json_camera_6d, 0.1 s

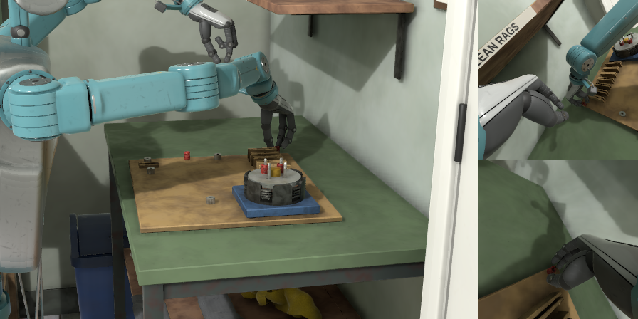R 89 -39 1919, -1 96 29, 72 -19 67, 22, tips 15 28 125, 24 65 125, 6 65 125. L -41 -244 1914, 16 96 24, -95 8 31, 1, tips 16 -35 124, 16 -59 125, 7 -43 74. Base. Camera 561, 1 -96 -29
{"right": {"position": [0.089, -0.039, 1.919], "rotation": [-0.696, -0.217, 0.684, 0.718, -0.193, 0.669], "gripper": 0.022, "thumb": [0.015, 0.028, 0.125], "index": [0.024, 0.065, 0.125], "middle": [0.006, 0.065, 0.125]}, "left": {"position": [-0.041, -0.244, 1.914], "rotation": [-0.273, 0.279, -0.920, -0.949, 0.078, 0.306], "gripper": 0.001, "thumb": [0.016, -0.035, 0.124], "index": [0.016, -0.059, 0.125], "middle": [0.007, -0.043, 0.074]}, "base": [0.000, 0.000, 0.000]}

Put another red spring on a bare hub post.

{"right": {"position": [0.089, -0.033, 1.920], "rotation": [-0.696, -0.216, 0.684, 0.717, -0.193, 0.669], "gripper": 0.022, "thumb": [0.015, 0.029, 0.124], "index": [0.024, 0.066, 0.125], "middle": [0.006, 0.065, 0.125]}, "left": {"position": [-0.041, -0.244, 1.914], "rotation": [-0.274, 0.280, -0.920, -0.949, 0.078, 0.306], "gripper": 0.001, "thumb": [0.016, -0.034, 0.124], "index": [0.016, -0.059, 0.125], "middle": [0.007, -0.043, 0.074]}, "base": [0.000, 0.000, 0.000]}
